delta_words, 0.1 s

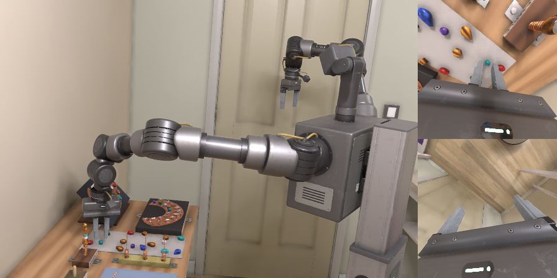R 388 285 1952, 0 100 0, -62 0 -78, 110. L -299 636 1252, 0 100 0, -94 0 -35, 19. Base. Camera 670, 2 23 97, 100 -7 0

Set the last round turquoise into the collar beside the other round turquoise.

R right 0 L down 3 cw 1 B500500500
